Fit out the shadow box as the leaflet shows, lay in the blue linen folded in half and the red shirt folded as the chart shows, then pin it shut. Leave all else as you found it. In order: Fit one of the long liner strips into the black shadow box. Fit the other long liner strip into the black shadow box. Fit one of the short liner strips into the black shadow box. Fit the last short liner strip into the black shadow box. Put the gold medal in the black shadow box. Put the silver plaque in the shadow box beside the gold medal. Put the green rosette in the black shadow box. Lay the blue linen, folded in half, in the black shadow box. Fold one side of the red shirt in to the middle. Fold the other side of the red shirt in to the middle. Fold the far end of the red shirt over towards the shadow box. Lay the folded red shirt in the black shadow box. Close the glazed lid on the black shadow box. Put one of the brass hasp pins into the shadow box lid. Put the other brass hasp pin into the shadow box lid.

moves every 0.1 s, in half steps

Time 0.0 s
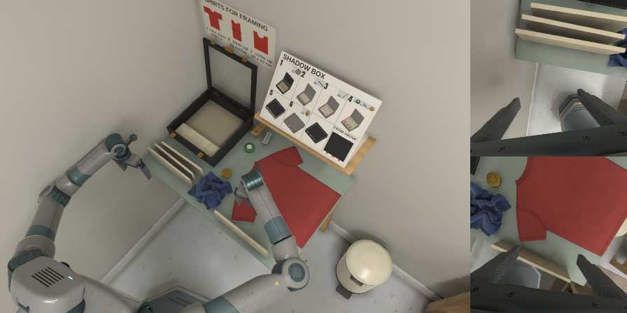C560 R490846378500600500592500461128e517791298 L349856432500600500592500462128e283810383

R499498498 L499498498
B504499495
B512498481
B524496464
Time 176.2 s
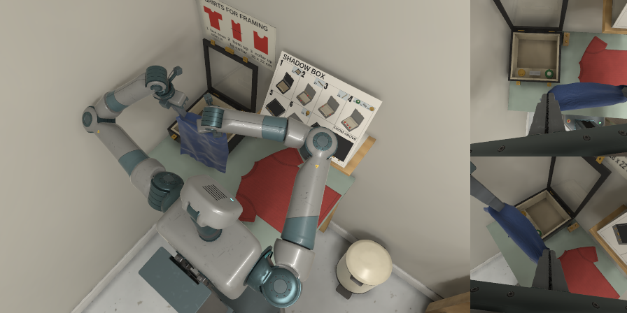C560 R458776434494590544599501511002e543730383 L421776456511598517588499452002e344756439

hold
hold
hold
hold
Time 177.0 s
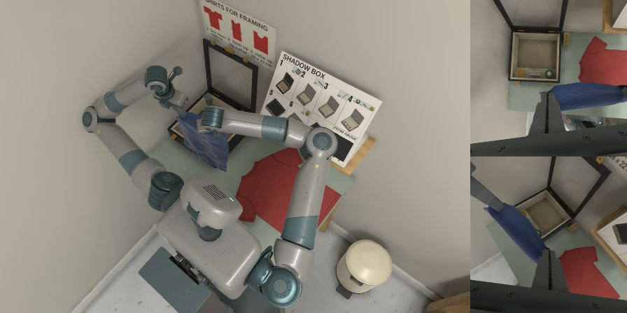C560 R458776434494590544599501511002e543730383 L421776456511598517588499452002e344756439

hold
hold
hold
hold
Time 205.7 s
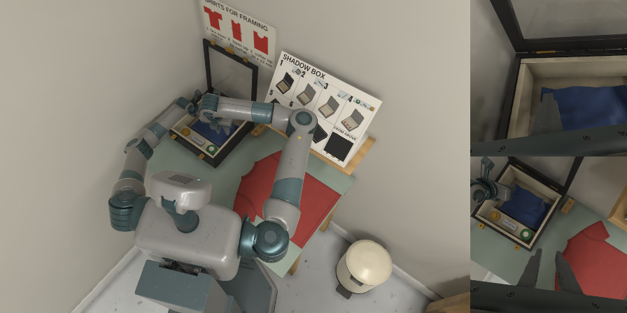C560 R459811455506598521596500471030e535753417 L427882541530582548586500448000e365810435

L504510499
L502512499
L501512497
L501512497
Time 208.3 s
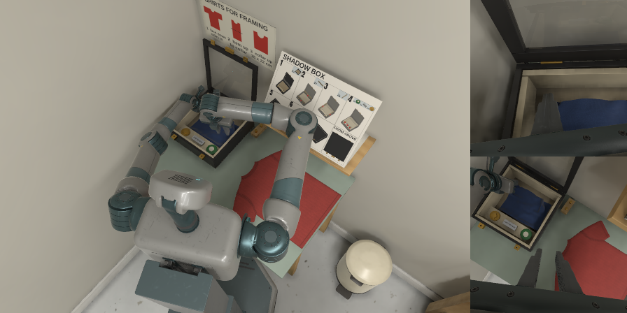C560 R459811455506598521596500471030e535753417 L430885550529583549586500448000e382806439

L500472489
L502450482
L506438472496500501500
L516444462494502502510
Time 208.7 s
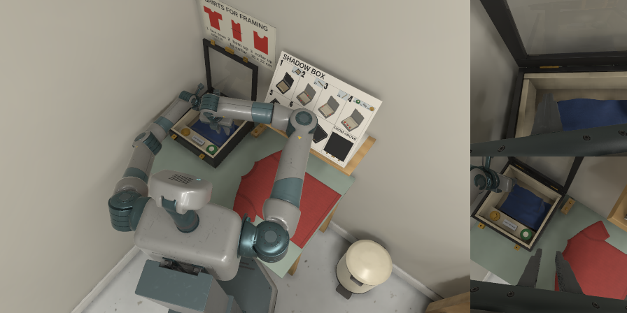C560 R458811455506598521596500471030e535753417 L430878547528583548586500448000e375806439

L529456453491502505508
L537466445489502506510
L543470443488502507500
L543472443488504507505
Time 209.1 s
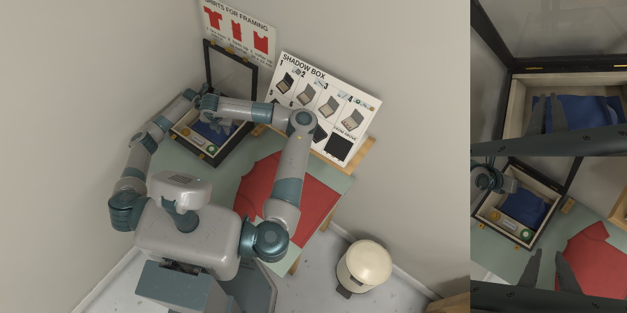C560 R459811455506598521596500471030e535753417 L437872538526587542585500447013e371805439

L542470441488504507500
L539472445489504506500
L527480460493502505500
hold
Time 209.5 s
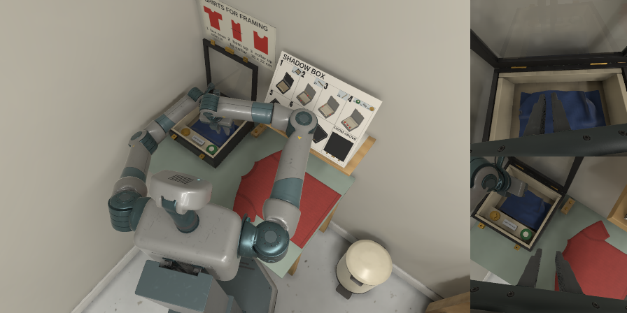C560 R459811455506598521596500471030e535753417 L442868530523590537584501446012e372804439

L505496492498500501500
hold
hold
L520506484496500501500
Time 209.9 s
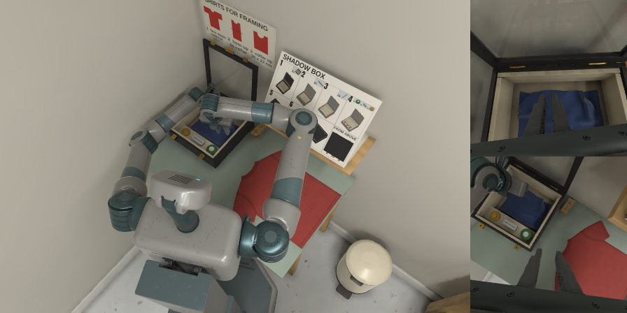C560 R459811455506598521596500471030e535753417 L443868530523590537584500446012e372804439

L538514471493500505500
L553522459489498506500
L555522458489498506500e553500505
L555522458489498506500
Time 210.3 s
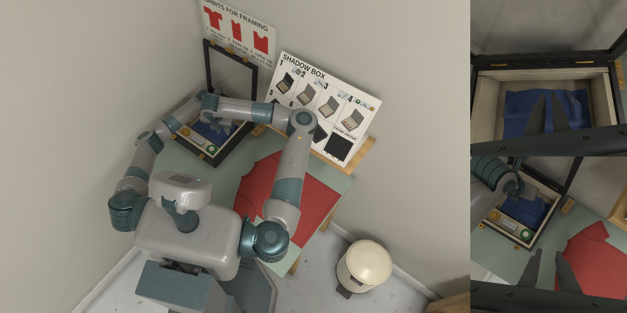C560 R459811455506598521596500471030e535753417 L451872524520593531585500447012e378805440

L553522459489498506503
L554524456489498506500
L551522459489498506500
L535514469
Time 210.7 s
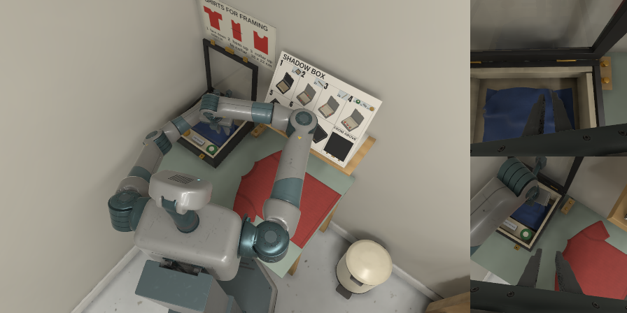C560 R459811455506598521596500471030e535753417 L460877517516595526585499448015e387806440

L519504482497500503500
hold
hold
L499498498
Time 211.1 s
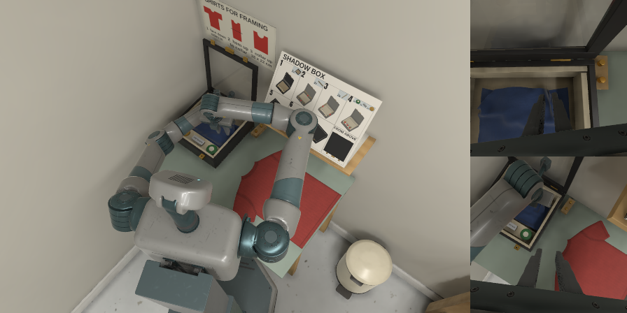C560 R459811455506598521596500471030e535753417 L461877516515596525585500448015e389806440

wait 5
L499498498
hold
hold
hold
L500506496500502500500
L499516492498504501500
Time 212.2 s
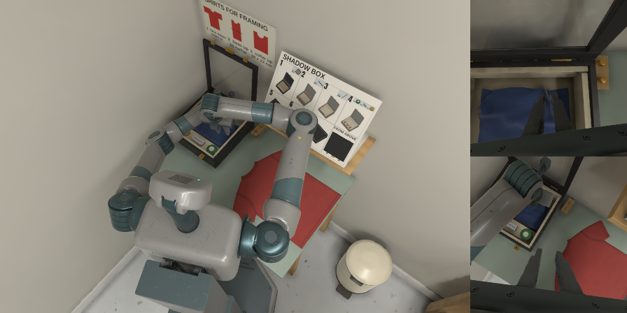C560 R459811455506598521596500471030e535753417 L461878516516596525585500447015e390806439

L498526490496506501500
L498526490498506501500
L497518493
L498508494501502502500
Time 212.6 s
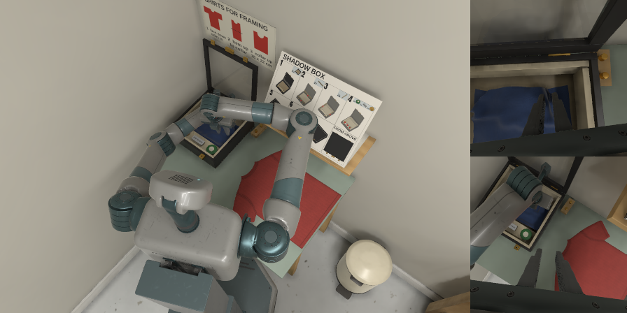C560 R459811455506598521596500471030e535753417 L461882515516596523583500444015e390808439

hold
hold
L499496498500500500500
hold
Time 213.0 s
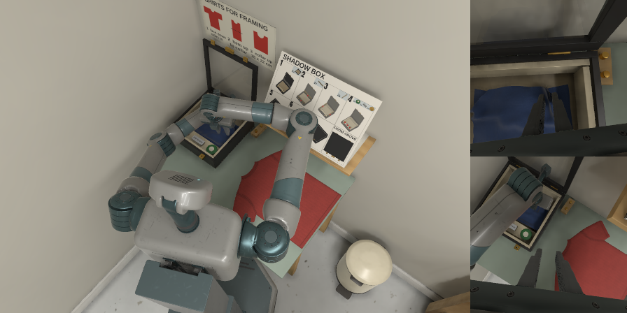C560 R459811455506598521596500471030e535753417 L461883515515596523583500444015e391808439

L499500498
L499506498
L500510496
L500510496
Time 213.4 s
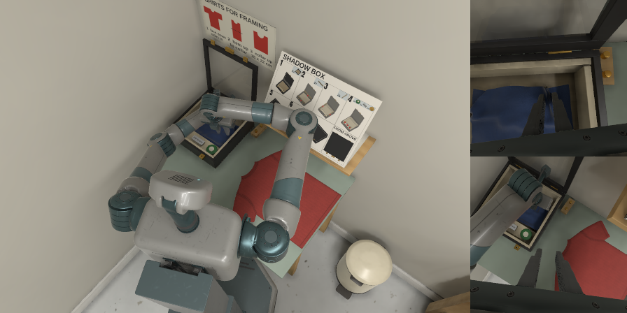C560 R459811455506598521596500471030e535753417 L461884515515596523583500444015e391808438

L500510496
L499510498
L499510498
L501510497
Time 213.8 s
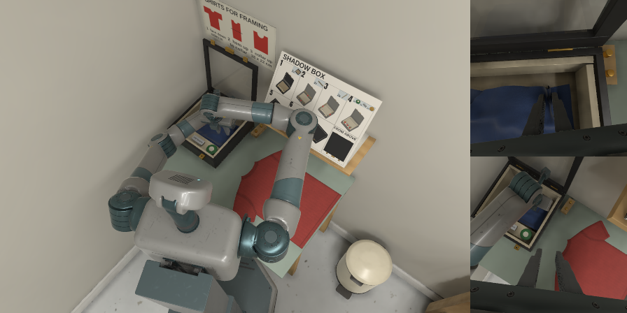C560 R459811455506598521596500471030e535753417 L461886515515596523583500444015e392809438

L500510496
L500510496
L499506496500500500497
hold
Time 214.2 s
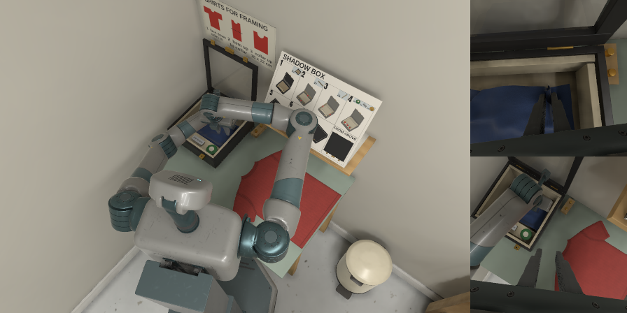C560 R459811455506598521596500471030e535753417 L461888515516596523583500444013e392809437

L499498498
hold
hold
hold
L500498496500500500503
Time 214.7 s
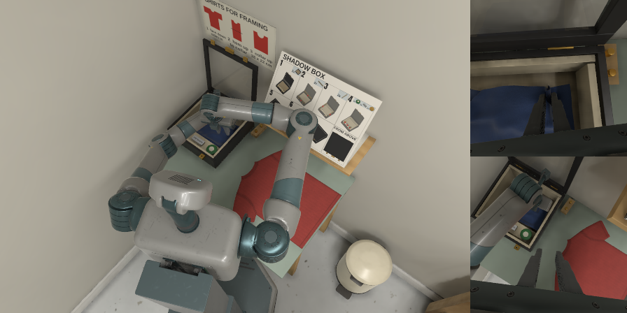C560 R459811455506598521596500471030e535753417 L461888515516596523583500444013e392809437

hold
L500498496500500500504
L502500495
L504500494500500500505
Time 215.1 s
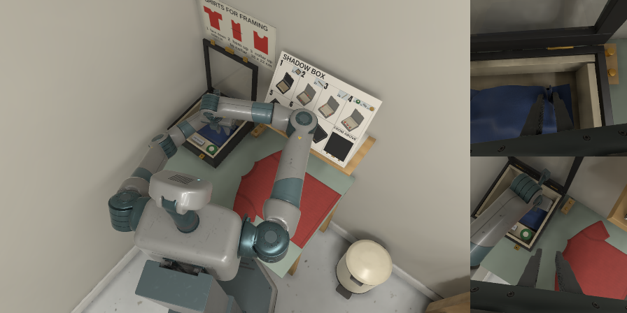C560 R459811455506598521596500471030e535753417 L461888514516596523583500444024e392809437

L506500493
L508500493500500500505
L508502493
L508502493500500500506
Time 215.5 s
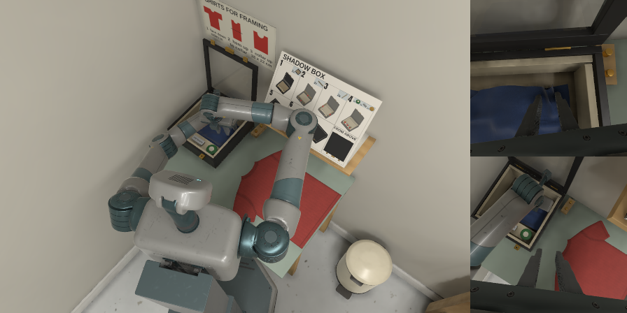C560 R459811455506598521596500471030e535753417 L462888514516596523583500444035e393809437

L508502493
L507502491500500500505
L507502491
L507502491500500500505
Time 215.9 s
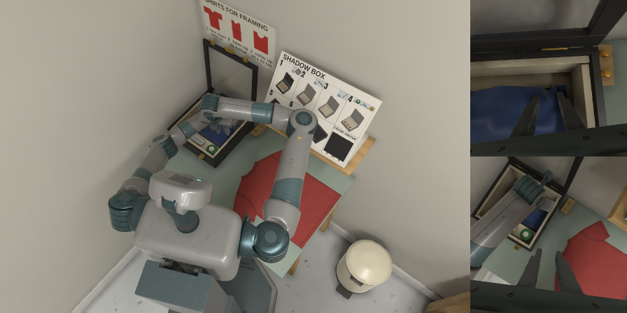C560 R459811455506598521596500471030e535753417 L463888513516596523583500444044e393810437

L508502493
L508502493
hold
hold
